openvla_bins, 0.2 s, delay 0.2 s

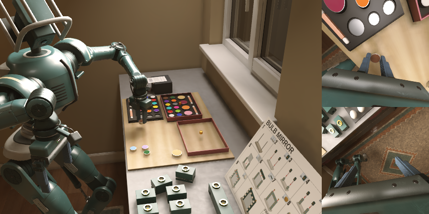R -275 176 869, 3 88 48, -21 47 -86, 110. L -96 64 1623, 3 87 48, 79 28 -55, 28. Base. Camera 878, -3 -88 -48

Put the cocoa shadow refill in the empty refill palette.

128 128 128 128 128 128 255 148 114 148 128 128 128 58 128 128 128
